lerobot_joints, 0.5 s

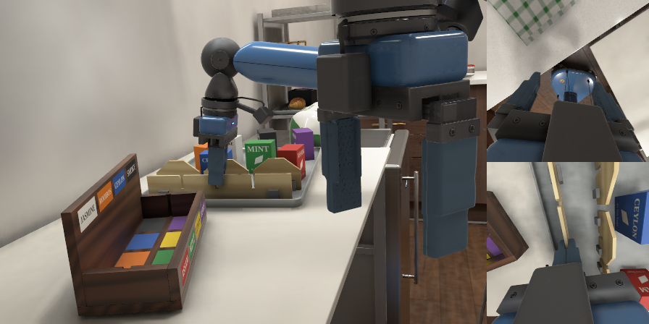R joints 28 10 90 -2 -92 10, 473 -428 51, 11 -9 -99, -62 -79 0, 5. L joints -7 24 91 0 -115 7, 562 156 165, 0 0 -100, 0 -100 0, 94. Torso joints 841. Base. Camera 787 418 287, -39 -89 -23, -91 42 -8
{"right_j1.pos": 27.6, "right_j2.pos": 9.6, "right_j3.pos": 90.5, "right_j4.pos": -1.6, "right_j5.pos": -92.2, "right_j6.pos": 10.4, "right_grip.pos": 5, "left_j1.pos": -7.1, "left_j2.pos": 24.1, "left_j3.pos": 90.7, "left_j4.pos": 0.0, "left_j5.pos": -114.8, "left_j6.pos": 7.1, "left_grip.pos": 100, "t1.pos": 840.8, "forward.pos": 0.0, "left.pos": 0.0, "turn_left.pos": 0.0}

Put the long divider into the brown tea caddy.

{"right_j1.pos": 27.4, "right_j2.pos": 10.0, "right_j3.pos": 94.1, "right_j4.pos": -1.8, "right_j5.pos": -96.2, "right_j6.pos": 11.1, "right_grip.pos": 0, "left_j1.pos": -7.0, "left_j2.pos": 24.0, "left_j3.pos": 90.8, "left_j4.pos": 0.0, "left_j5.pos": -114.8, "left_j6.pos": 7.0, "left_grip.pos": 100, "t1.pos": 840.8, "forward.pos": -0.1, "left.pos": 0.1, "turn_left.pos": 0.0}
